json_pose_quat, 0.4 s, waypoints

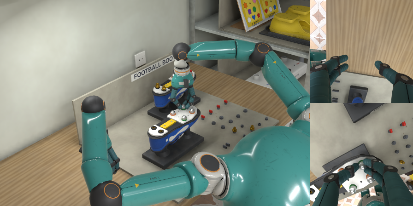R 541 11 171, 1 0 -100, -17 -99 0, 8, tips 0 -13 145, 12 12 146, -12 13 147. L 349 458 177, 0 -1 -100, 91 41 0, 62, tips 0 40 145, 12 -39 146, -12 -39 147. Base. Camera -741 850 1076, 76 -42 -50, -51 -86 -5
{"right": {"position": [0.541, 0.011, 0.171], "rotation": [0.002, 0.996, -0.084, 0.003], "gripper": 0.008, "thumb": [0.000, -0.013, 0.145], "index": [0.012, 0.012, 0.146], "middle": [-0.012, 0.013, 0.147]}, "left": {"position": [0.349, 0.458, 0.177], "rotation": [0.004, 0.545, 0.838, -0.004], "gripper": 0.062, "thumb": [0.000, 0.040, 0.145], "index": [0.012, -0.039, 0.146], "middle": [-0.012, -0.039, 0.147]}, "base": [0.000, 0.000, 0.000]}

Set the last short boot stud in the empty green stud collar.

{"right": {"rotation": [0.003, 0.868, -0.497, 0.001], "gripper": 0.000, "thumb": [0.000, -0.005, 0.142], "index": [0.012, 0.006, 0.144], "middle": [-0.012, 0.003, 0.143]}, "left": {"rotation": [0.004, 0.545, 0.838, -0.003], "gripper": 0.063, "thumb": [0.000, 0.041, 0.145]}}
